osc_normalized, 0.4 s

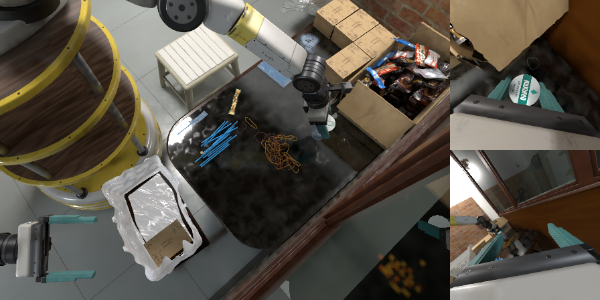R 598 -93 725, 61 78 -14, 72 -62 -32, 110. L 705 638 553, 34 24 -91, 58 -81 0, 62. Camera 856 114 1452, -31 23 -92, 64 77 -2

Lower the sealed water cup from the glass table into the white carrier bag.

[0.000, 0.000, 0.000, 0.000, 0.000, 0.000, -1.00, -0.048, -0.177, 0.234, 0.003, -0.002, -0.117, -0.09]
